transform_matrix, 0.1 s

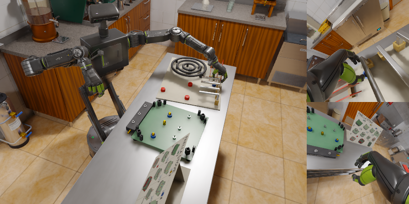R 440 -287 1166, 0 0 -100, 100 0 0, 28, tips 16 25 124, 24 69 125, 7 69 125, -10 41 66, -22 39 60. L 592 584 965, 0 -2 -100, -81 -59 1, 44, tips 15 -18 125, 24 -76 126, 6 -77 125, -9 -40 66, -21 -39 60. Base. Camera 1365 -688 1948, -58 49 -65, 63 78 3
right matrix: 0.005 1.000 -0.002 0.440 1.000 -0.005 0.000 -0.287 0.000 -0.002 -1.000 1.166; gripper: 0.028; thumb: 0.016 0.025 0.124; index: 0.024 0.069 0.125; middle: 0.007 0.069 0.125; ring: -0.010 0.041 0.066; little: -0.022 0.039 0.060
left matrix: 0.592 -0.806 -0.001 0.592 -0.806 -0.592 -0.017 0.584 0.013 0.011 -1.000 0.965; gripper: 0.044; thumb: 0.015 -0.018 0.125; index: 0.024 -0.076 0.126; middle: 0.006 -0.077 0.125; ring: -0.009 -0.040 0.066; little: -0.021 -0.039 0.060
base: 0.000 0.000 0.000

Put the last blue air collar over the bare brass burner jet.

right matrix: 0.005 1.000 -0.002 0.440 1.000 -0.005 0.001 -0.287 0.001 -0.002 -1.000 1.166; middle: 0.006 0.069 0.125; little: -0.021 0.039 0.060
left matrix: 0.591 -0.807 0.002 0.591 -0.807 -0.591 -0.024 0.584 0.021 0.012 -1.000 0.961; thumb: 0.015 -0.017 0.124; ring: -0.009 -0.040 0.065
